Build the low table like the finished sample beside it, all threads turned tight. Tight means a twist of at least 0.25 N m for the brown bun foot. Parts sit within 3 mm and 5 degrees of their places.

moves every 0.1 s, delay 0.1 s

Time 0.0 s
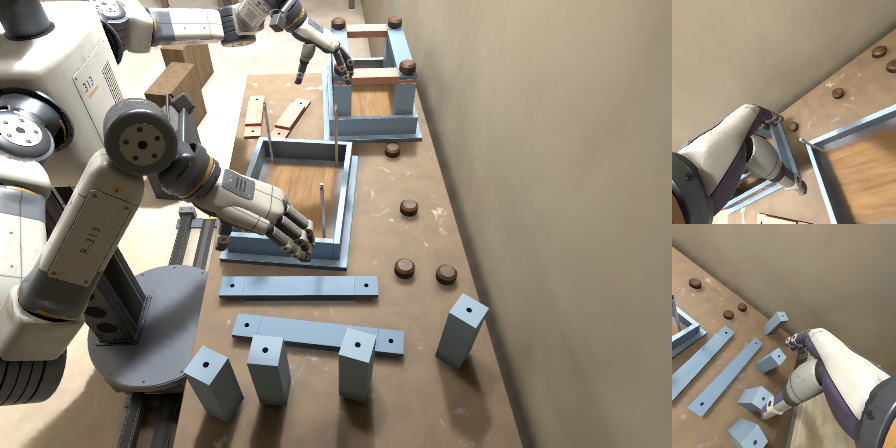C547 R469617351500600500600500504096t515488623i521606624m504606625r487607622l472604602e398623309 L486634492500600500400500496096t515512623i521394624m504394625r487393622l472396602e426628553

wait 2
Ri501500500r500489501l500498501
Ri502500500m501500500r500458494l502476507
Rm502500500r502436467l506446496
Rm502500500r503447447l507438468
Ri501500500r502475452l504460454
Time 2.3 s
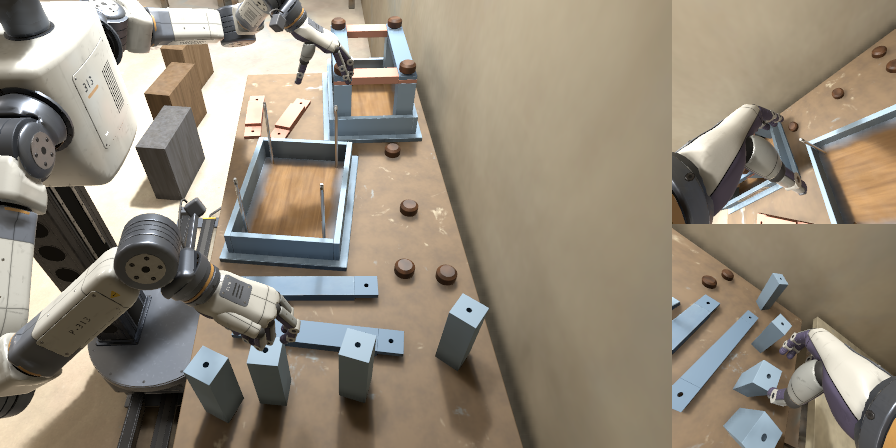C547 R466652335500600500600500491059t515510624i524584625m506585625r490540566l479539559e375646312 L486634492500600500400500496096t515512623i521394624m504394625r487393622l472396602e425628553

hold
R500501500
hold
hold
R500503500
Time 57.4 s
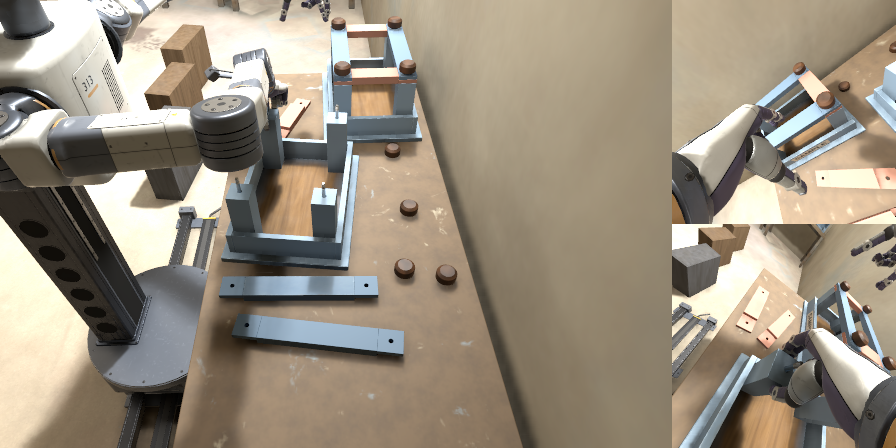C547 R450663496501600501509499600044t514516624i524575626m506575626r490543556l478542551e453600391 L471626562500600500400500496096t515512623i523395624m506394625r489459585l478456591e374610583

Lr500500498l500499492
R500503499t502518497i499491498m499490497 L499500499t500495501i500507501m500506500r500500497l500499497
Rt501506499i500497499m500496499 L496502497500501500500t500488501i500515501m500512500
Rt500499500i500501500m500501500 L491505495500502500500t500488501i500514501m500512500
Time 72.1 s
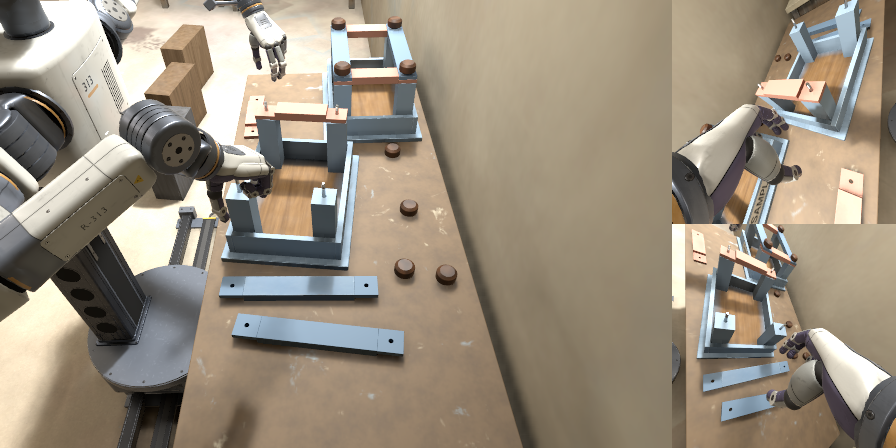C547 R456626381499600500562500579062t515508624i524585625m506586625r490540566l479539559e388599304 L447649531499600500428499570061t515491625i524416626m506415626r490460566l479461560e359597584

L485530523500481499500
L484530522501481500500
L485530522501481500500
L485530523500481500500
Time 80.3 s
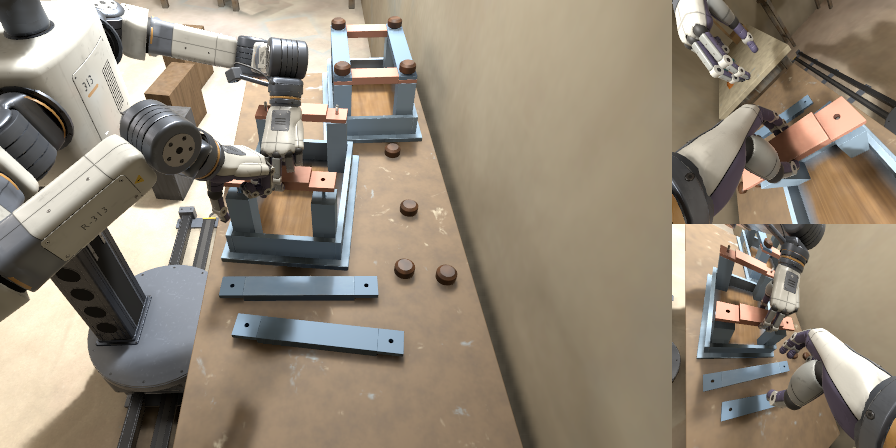C547 R456626381499600500562500579062t515508624i524585625m506586625r490540566l479539559e388599304 L466647421501600499510501600044t516483624i524424626m506424626r490457556l478458551e443632514

L498500501
L498500499
L500501498
L501501498
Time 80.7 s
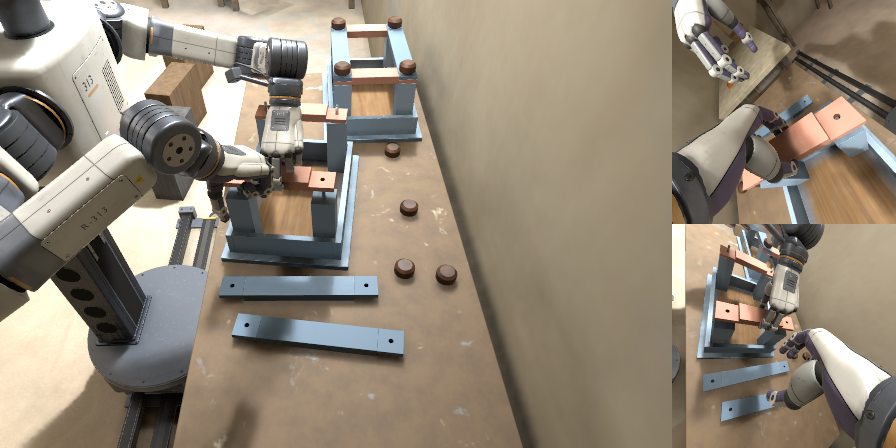C547 R456626381499600500562500579062t515508624i524585625m506586625r490540566l479539559e388599304 L465647421501600499510501600044t516483624i524424626m506424626r490457556l478458551e443632515

L502501499
L501502500
L499503501
hold
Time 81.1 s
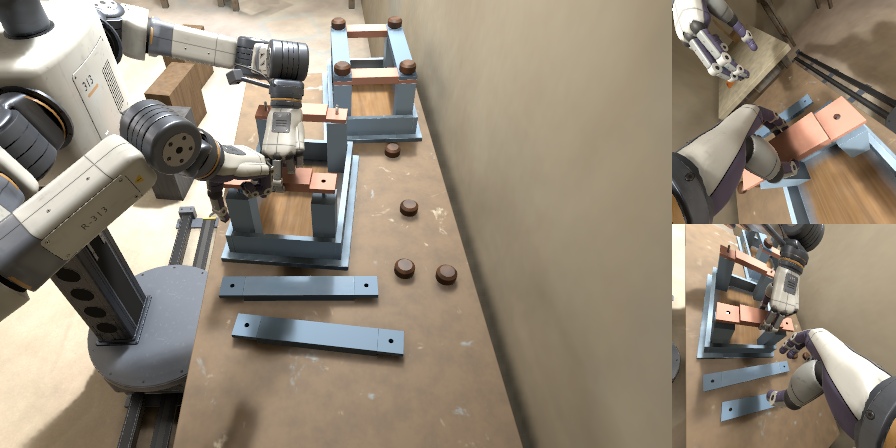C547 R456626381499600500562500579062t515508624i524585625m506586625r490540566l479539559e388599304 L466648421501600499510501600044t516483624i524424626m506424626r490457556l478458551e443632514

hold
hold
L500501500
L501502500t501474493
L501504501501500501500
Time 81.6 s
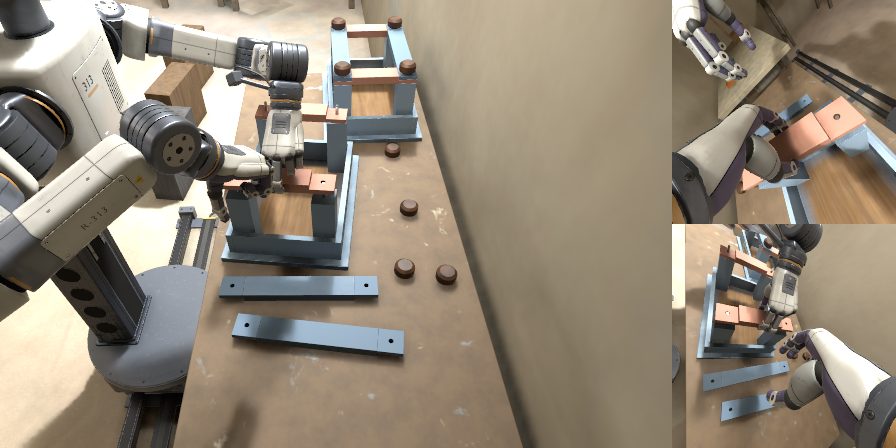C547 R456626381499600500562500579062t515508624i524585625m506586625r490540566l479539559e388599304 L465649421501600499510501600044t516483624i524424626m506424626r490457556l478458551e443633515

L500506501
L500509499
L500511499
L500511499
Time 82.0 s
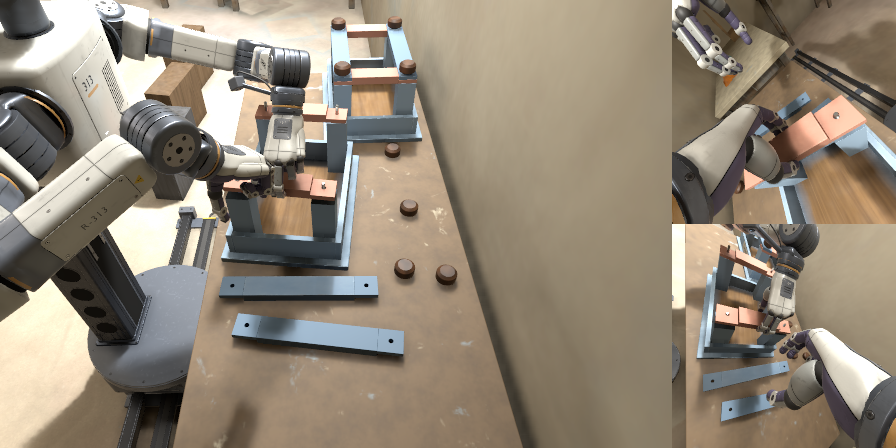C547 R456626381499600500562500579062t515508624i524585625m506586625r490540566l479539559e388599304 L466652421500600500510500600044t516483624i524424626m506424626r490457556l478458551e442634515

L500510499
L500508499
L500505500
hold
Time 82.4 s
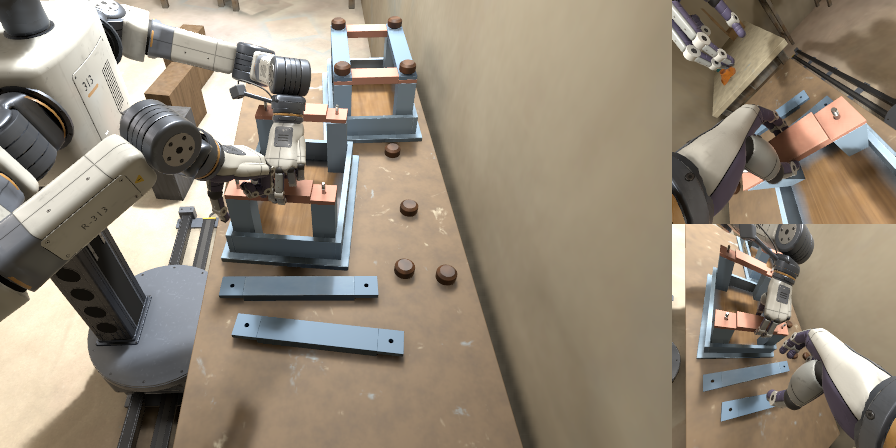C547 R456626381499600500562500579062t515508624i524585625m506586625r490540566l479539559e388599304 L466656421500600500510500600044t516483624i524424626m506424626r490457556l478458551e441636515

L500502500
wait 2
R506500496500499500500t500501500i500499500m500499500 Lt500486498i499507499m500507498
R512501492500498500500 Lt500501500i500501500m500501500
R519504487500495500500 Lt500502500i500498500m500498500
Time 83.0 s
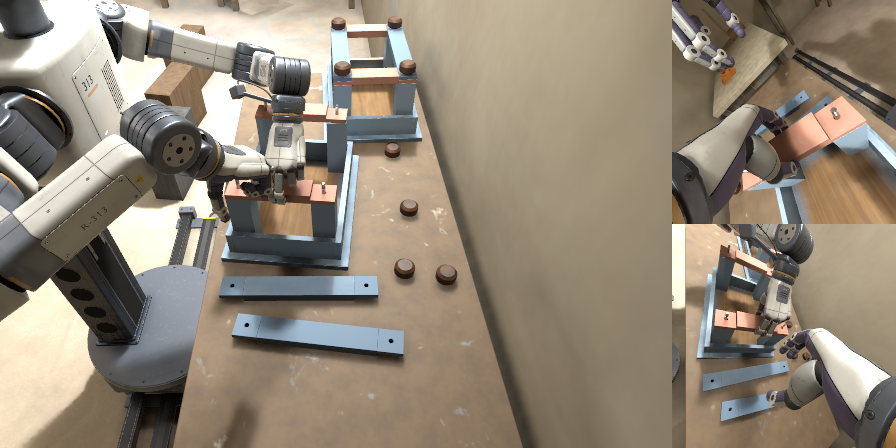C547 R457626380500600500561500579062t515508624i524585625m506585625r490540566l479539559e388599304 L466656421500600500510500600044t516484624i524424626m506424626r490457556l478458551e441636515

R524509484500493500500 L500501500t500504500i500496500m500496500
R526519483500491500500 L500496501t500508500i500490500m500490500r500501502l500501501
R525529483500490499500 L500488503500499500500t500508500r500503503l500500503
R521540485500489499500e508502503 L499477509500497500500t499504500i500495500m500495500r500502506l500501504
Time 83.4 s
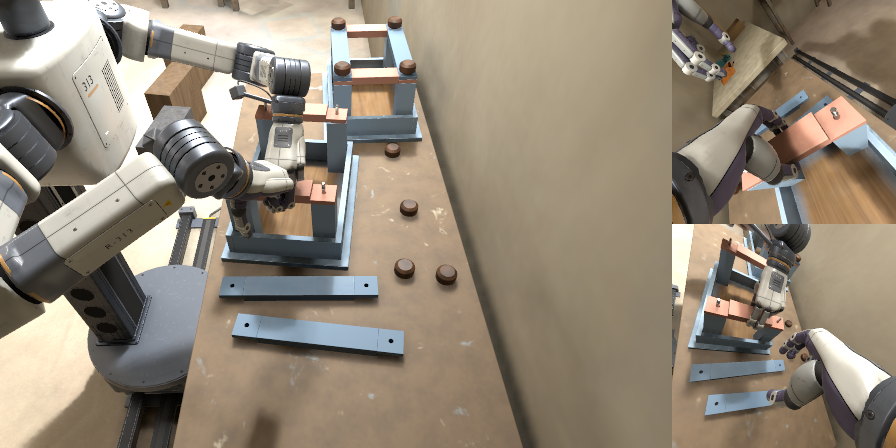C547 R466631374499600500553500585061t515509624i524585625m506585625r490540566l479539559e392600305 L465656421500600500510500600054t516488624i524420626m506420626r490457556l478458551e441636515

R517547488500489499500e510504503 L497470516500494500500r500501504e503484515
R515549490500489499500 L496463525500491500500r500500503l501502505
R515551491500489500500 L495460531500489501500r500500502
R515552490500489500500 L494461537500488501500r500500502
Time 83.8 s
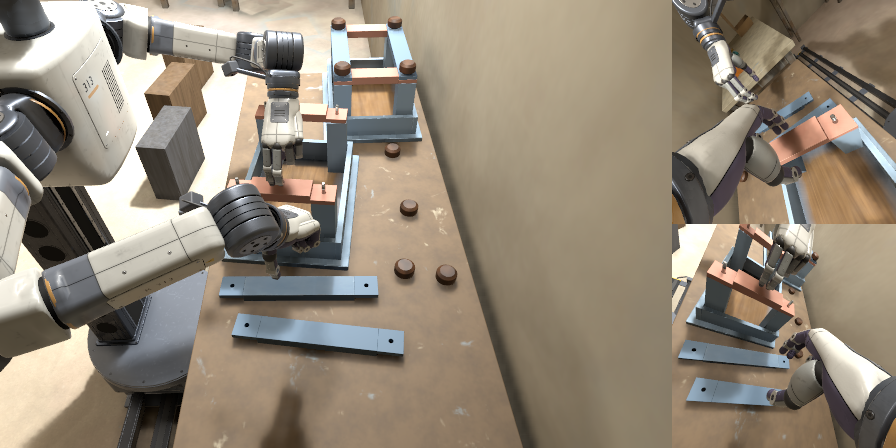C547 R474650369500600500539500592061t515509624i524585625m506585625r490540566l479539559e396602306 L465643427501600500501500600063t515493624i524414626m506414626r490459561l478460556e442630521

R514552490499489499500 L494467540500487500500r500500502l500500502
R514551490499489499500 L493475544500487500500r500500502
R514550490500490500500e524513512 L492482548500487501500r500500502
R512544492500492500500 L492491552500487501500r500500502
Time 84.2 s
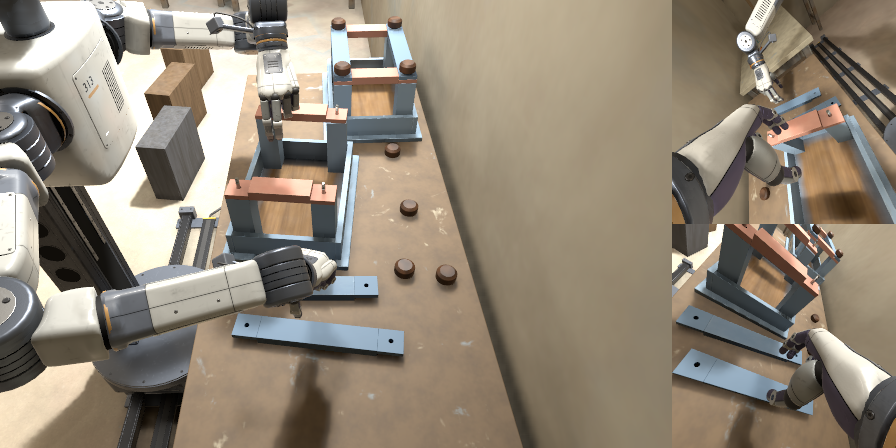C547 R481672364500600500523500597061t515509624i524585625m506585625r490540566l479539559e405608310 L462629444501600499483501598063t515492624i524414626m506414626r490460564l478461559e439624535

R509536494500493499500 L492497554500486500500l501500500
R505525496 L490500555501486500500
R503515498499498499500 L490500555501487501500
R501507499 L491500555500488501500
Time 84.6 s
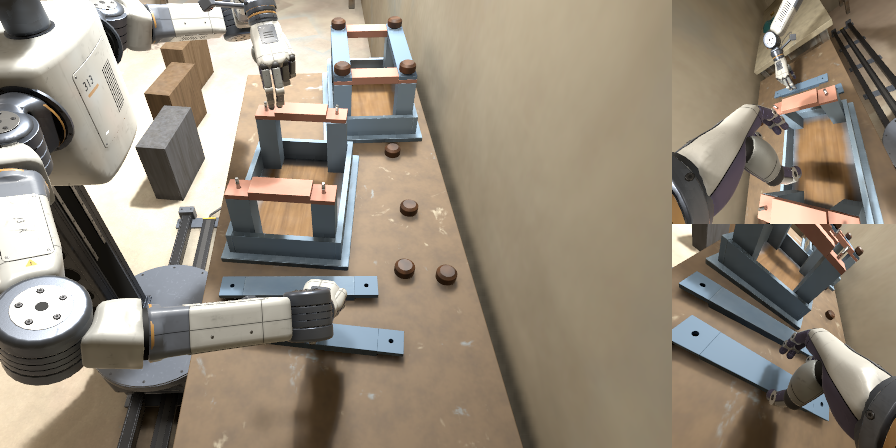C547 R485688361500600501513499599061t515509624i524585625m506585625r490540566l479539559e412613314 L458627467501600500462501593063t515492624i524414626m506414626r490460566l479461560e426623554

L492500555500487500500
R500499500500500500500 L491500555501487500500
L491500553501487501500
L492500548500488501500
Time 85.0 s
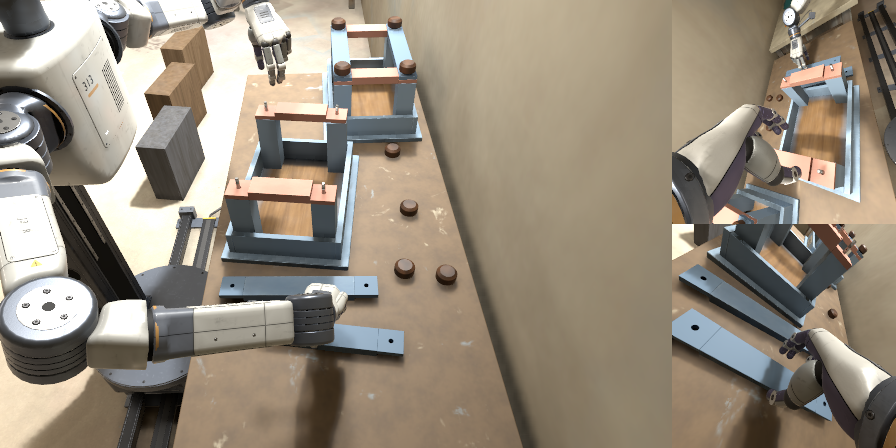C547 R485690361500600500512500599061t515509624i524585625m506585625r490540566l479539559e412614314 L454627491501600500445501584063t515492624i524414626m506414626r490460566l479461560e405622571

L494500540500490500500
L496500529501493500500
L497500518501496500500
L499500509
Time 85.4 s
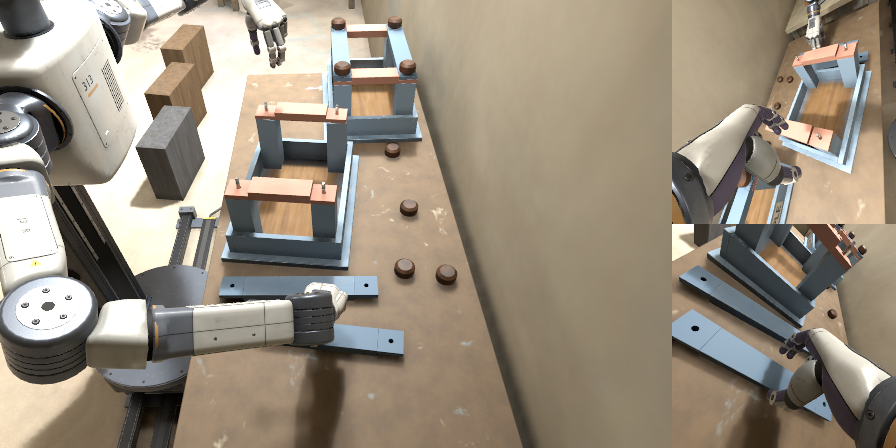C547 R485690361500600500513500599061t515509624i524585625m506585625r490540566l479539559e413614314 L451627509500600500433500575063t515492624i524414626m506414626r490460566l479461560e386616580

hold
hold
hold
R500503500
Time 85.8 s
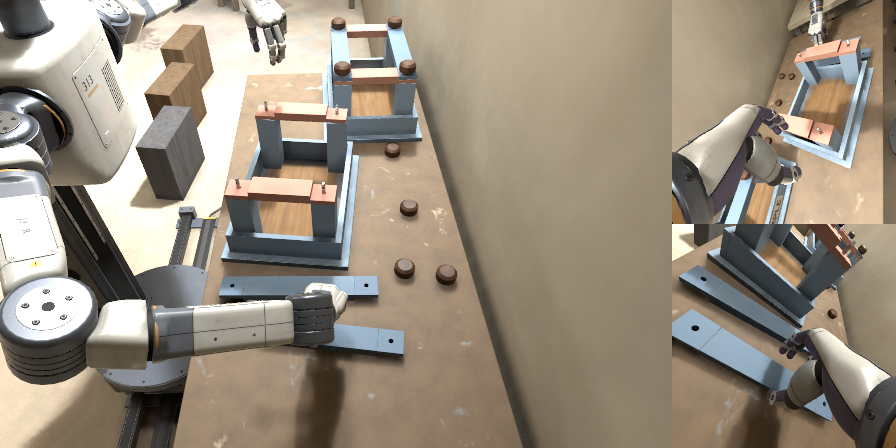C547 R485690361500600500513500599061t515509624i524585625m506585625r490540566l479539559e412614314 L451627511500600500432500574063t515492624i524414626m506414626r490460566l479461560e384615581

R500506500
R500511500
R500515500
R500517501
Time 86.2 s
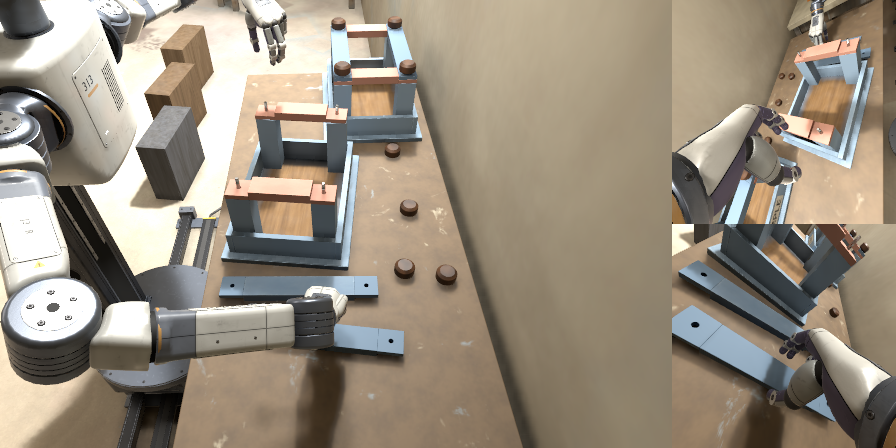C547 R485693361500600500513500599061t515509624i524585625m506585625r490540566l479539559e413615315 L451627511500600500432500574063t515492624i524414626m506414626r490460566l479461560e384615581

R500516501500499500500
R500512500
R500508500
R500504500
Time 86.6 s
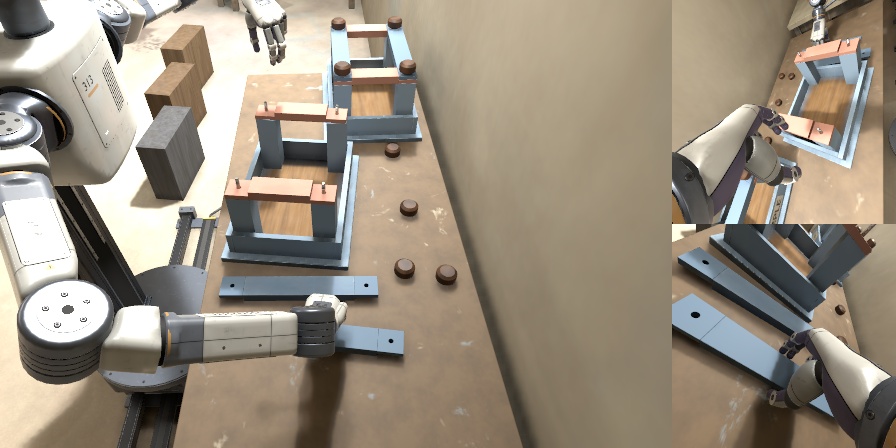C547 R485699361500600500512500599061t515509624i524585625m506585625r490540566l479539559e414618316 L451627511500600500432500574063t515492624i524414626m506414626r490460566l479461560e384615581

hold
hold
Rt500507500i500494500m500494500
Rt500513500i500488500m500488500
Ri500488500m500488500
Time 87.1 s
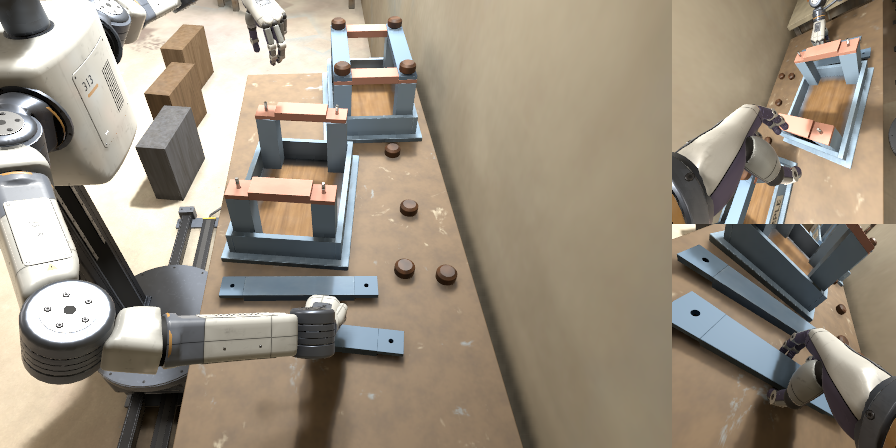C547 R485700361500600500512500599055t515512624i524582625m506582625r490540566l479539559e415618316 L451627511500600500432500574063t515492624i524414626m506414626r490460566l479461560e384615581

Rt500502500i499499500m500499500
Rt501511498i499497499m500498498r500500498l500500499
Rt501522496i499493498m500494497r500500497l500500497
Rt502525495i499489498m500490497
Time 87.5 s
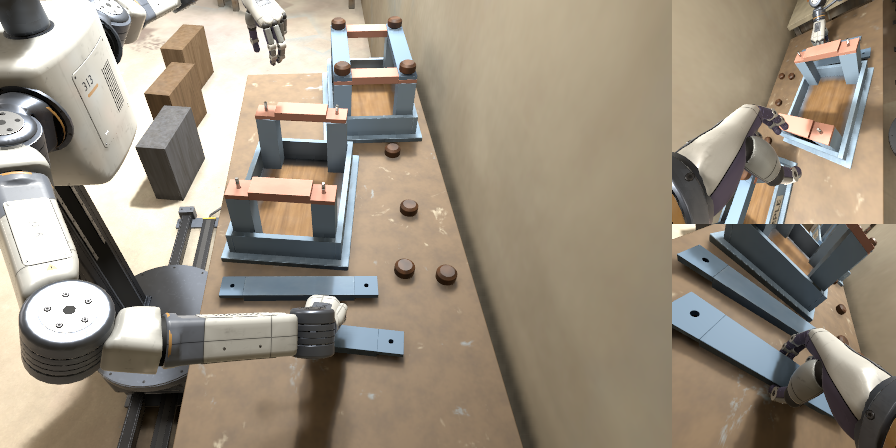C547 R485700361500600500512500599046t515517624i524578625m506578625r490540565l479539559e415618316 L451627511500600500432500574063t515492624i524414626m506414626r490460566l479461560e384615581

R500495500m499489497r500500497e500495499
R500489500500499500500t502525494i499485498m499486497r500500497l501501498e502492499
R501478500500497500500l501501498
R500468501500494500500r500500497l501501498
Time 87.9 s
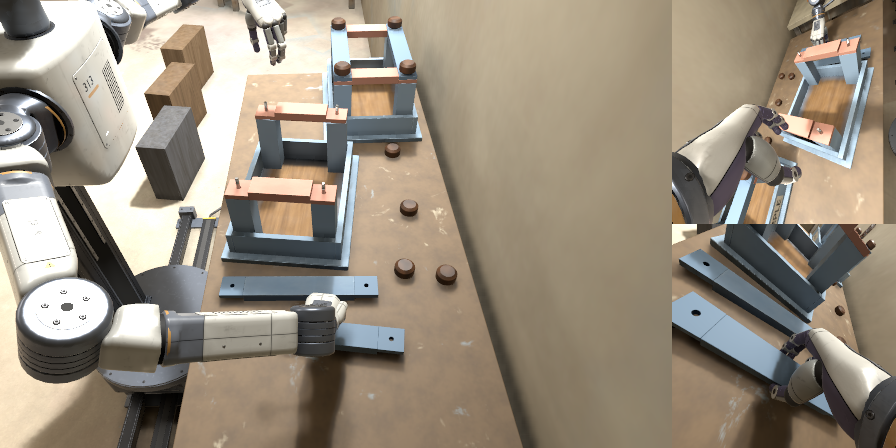C547 R485697361500600500510500599044t515518624i524577625m506577625r490540561l479540556e415617316 L451627511500600500432500574063t515492624i524414626m506414626r490460566l479461560e384615581

R500457500500490500500l500500498
R499451500500487501500r500500497l500500498
R499449503500485501500e505483502
R498449508500484500500r500501498l500501498e506482503
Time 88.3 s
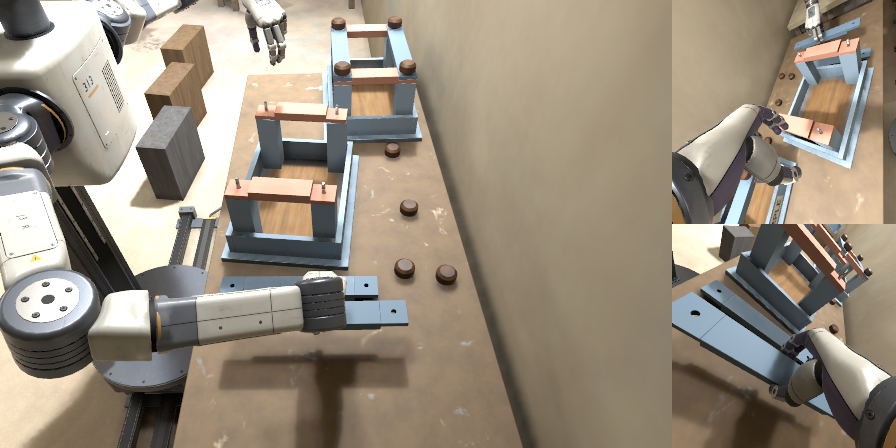C547 R485678361500600500495500600044t515518624i524577625m506577625r491540558l479540553e414611315 L451626511500600500432500574063t515492624i524414626m506414626r490460566l479461560e384615581

R495451514500483500500e508484505 Le498497501
R492455520500483501500e509486507
R489457527500483501500r499501499l500501499e510484508
R488459531500484500500
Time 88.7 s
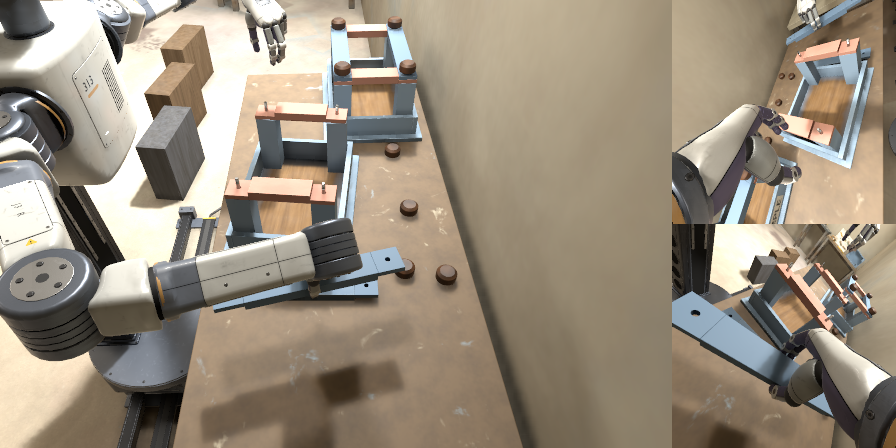C547 R482658368500600500470500595044t515518624i524577625m506577625r491541557l479541552e418604317 L451626511500600500432500574063t515492624i524414626m506414626r490460566l479461560e384614581

R487461534500484500500
R486465536500484501500t501526494m500488497r500502499
R484471539500483501500
R484479541500484500500e518491517
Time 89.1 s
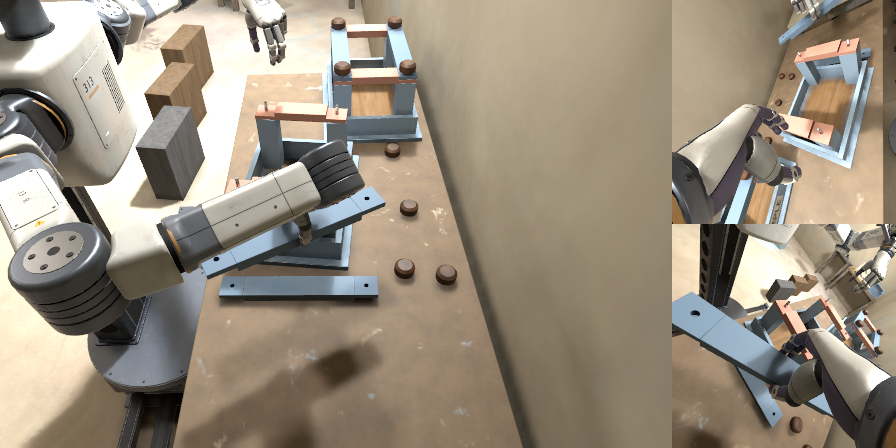C547 R476642383500600500448500585044t515518624i524577625m506577625r490542556l478542551e423599322 L451626511500600500432500574063t515492624i524414626m506414626r490460566l479461560e384615581

R482487545500484500500e520492520
R481494547500484501500e521493523
R481498549501483501500e522495526
R481500550501483500500e523497529
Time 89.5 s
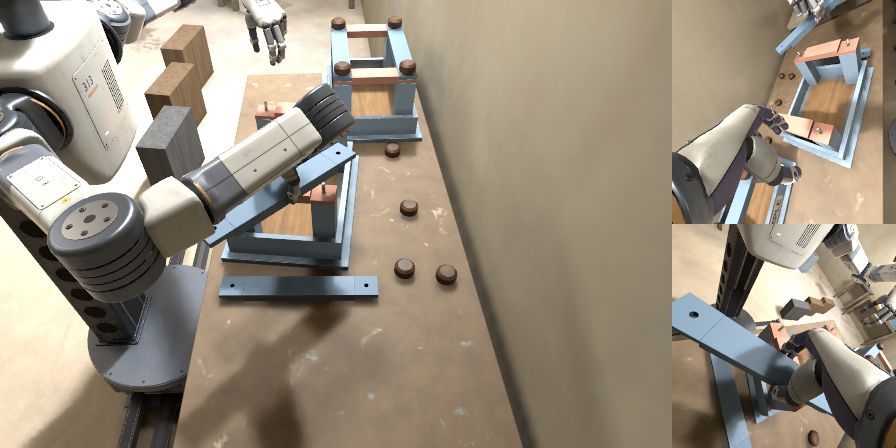C547 R468637403500600499428500570044t514518624i524577625m506577625r490543556l478542551e431595330 L451627511500600500432500574063t515492624i524414626m506414626r490460566l479461560e384614581

R480500551500484500500e523498532
R480500550500484500500e523498536
R480499550501484500500e522496540
R480499550501483500500e521496544
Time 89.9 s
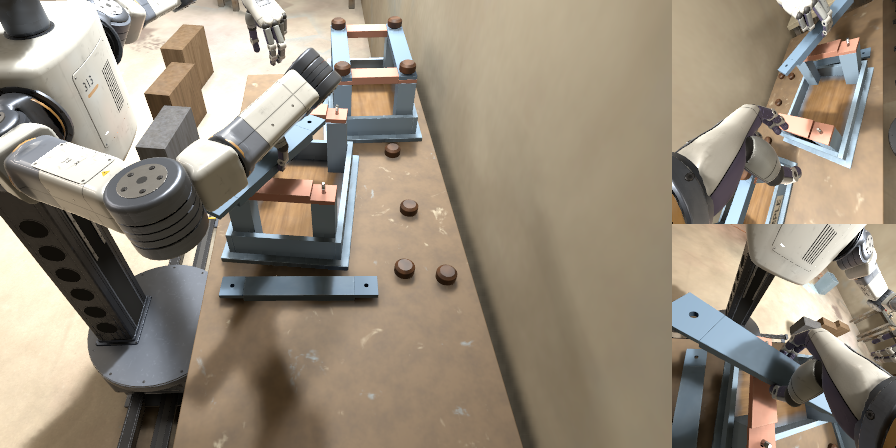C547 R460637424500600499413500550044t514518624i524577625m506577625r490543556l478542551e441594344 L451627511500600500432500574063t515492624i524414626m506414626r490460566l479461560e384614581

R480500549500484500500e519499546
R480501549500484500500t503526494i498487498e517499550
R481505546500484500500e513501548
R483510542501485500500e510504546
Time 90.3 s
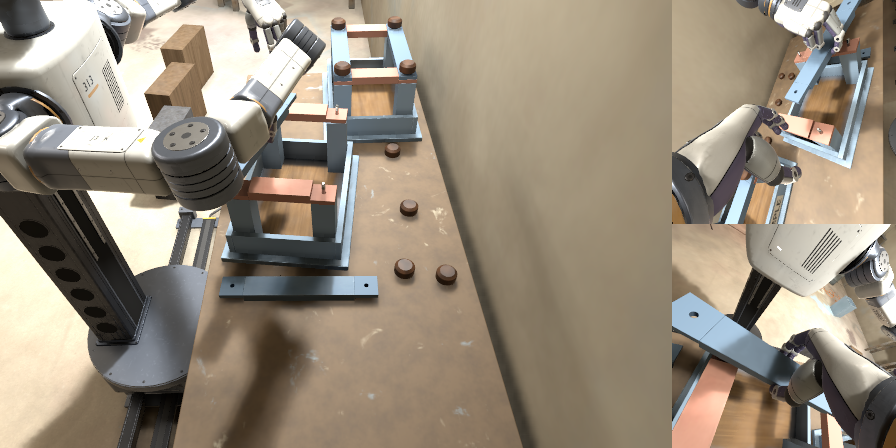C547 R451638445500600499404500527044t515518624i524577626m506577625r490543556l478542551e450593364 L451627511500600500432500574063t515492624i524414626m506414626r490460566l479461560e384614581

R487516533501488500500
R491518524500490500500
R495515513500494500500
R497511506501497500500
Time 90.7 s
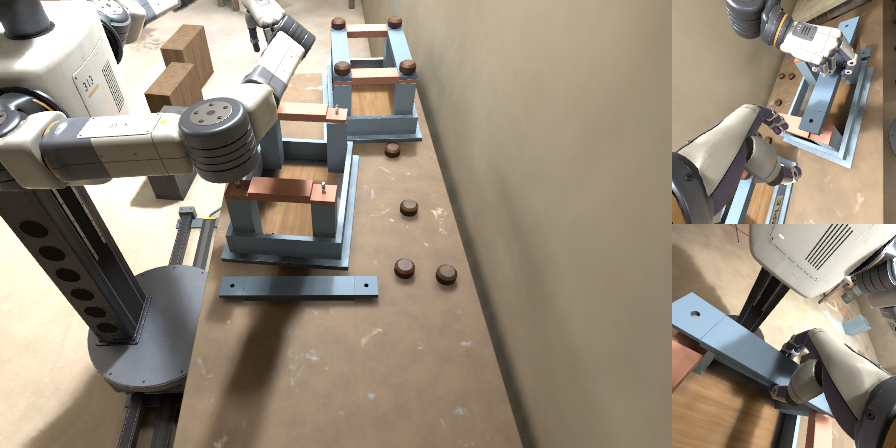C547 R446645459500600499401500510044t515518624i523577626m506577625r490543556l478542551e453596381 L451627511500600500432500574063t515492624i524414626m506414626r490460566l479461560e384614581

R499506502
R500501500500500500500
R500499500
hold
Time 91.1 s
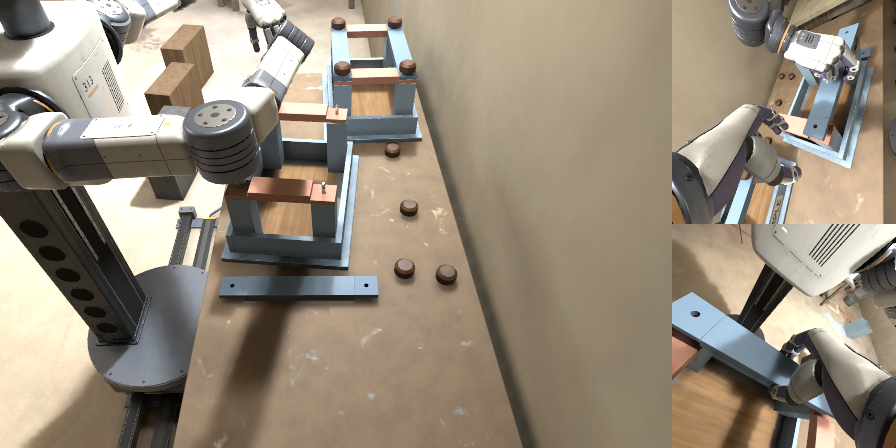C547 R446647459500600500400500509044t515518624i523577626m506577625r490543556l478542551e453598383 L451627511500600500432500574063t515492624i524414626m506414626r490460566l479461560e384614581

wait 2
R500500499
R500501499500500499500
R500502500
R500502500500500499500
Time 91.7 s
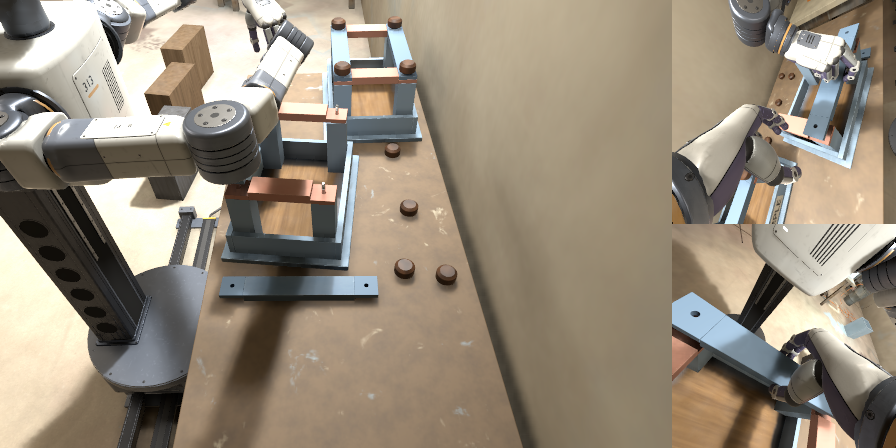C547 R446647459501600500400501509044t515518624i523577626m506577625r490543556l478542551e453598383 L451627511500600500432500574063t515492624i524414626m506414626r490460566l479461560e384614581

R500503500
R500503500
R500503500
R500503500
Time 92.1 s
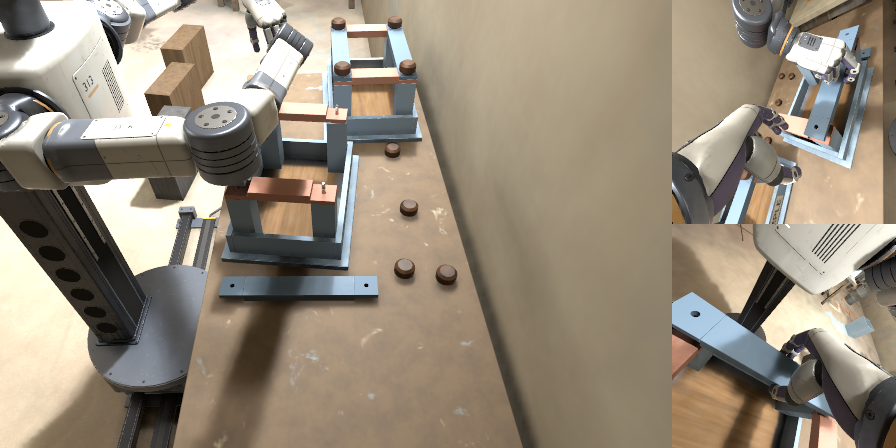C547 R446649459501600500400501509044t515518624i523577626m506577625r490543556l478542551e453599383 L451627511500600500432500574063t515492624i524414626m506414626r490460566l479461560e384614581

R501502500
R501501501
R500500501
R498500500
